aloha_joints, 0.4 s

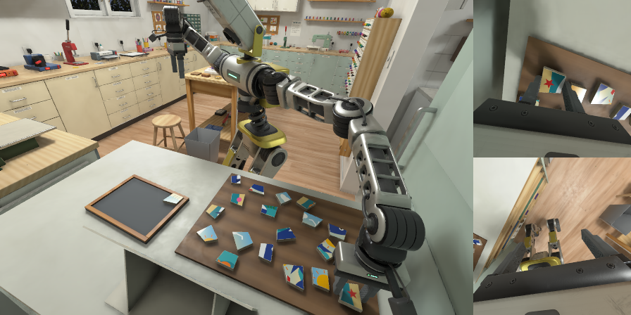R joints 135 49 -98 121 -51 98 -107, 298 -166 296, 0 0 -100, 0 -100 0, 110. L joints 67 96 -90 47 -72 75 -5, 200 751 33, 0 0 -100, 72 -69 0, 42. Torso joints 402. Base. Camera 533 826 510, -40 -73 -55, -89 46 4
[1.164, 1.674, -1.567, 0.821, -1.262, 1.308, -0.090, 0.38, 2.363, 0.853, -1.704, 2.113, -0.886, 1.705, -1.869, 1.00, 0.402, 0.000, 0.000, 0.000]

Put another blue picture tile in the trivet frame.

[1.209, 1.742, -1.473, 1.005, -1.377, 1.386, 0.094, 0.33, 2.364, 0.853, -1.703, 2.111, -0.885, 1.706, -1.870, 1.00, 0.401, 0.000, 0.000, 0.000]
